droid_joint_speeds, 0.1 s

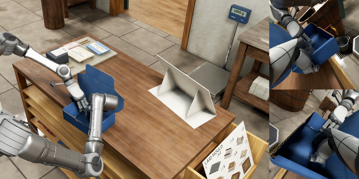R joints 34 20 -30 98 64 -88 -44, 580 -47 18, 0 0 -100, -7 100 0, 43, tips 14 21 134, 25 81 135, 6 80 135, -12 81 131. L joints 69 51 -96 86 -51 31 107, 579 97 31, 5 -4 -100, -2 100 -4, 41, tips 14 -23 134, 25 -80 135, 7 -82 135, -11 -78 131. Torso joints 795. Base. Camera -127 -976 1189, 58 52 -63, 69 -72 5

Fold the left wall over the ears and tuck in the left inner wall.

[0.00, 0.00, 0.00, 0.00, 0.00, 0.00, 0.00, 0.73, 0.010, 0.030, -0.010, -0.010, -0.021, 0.000, 0.000, -0.010, 0.000, 0.000, 0.000, 0.000, -0.06, 0.00, 0.02, -0.04, 0.01, 0.01, -0.08, 0.67, 0.003, -0.015, 0.007, 0.000, 0.000, 0.000, 0.000, 0.013, 0.005, 0.000, 0.000, 0.000, 0.000, 0.000, 0.000, 0.00]
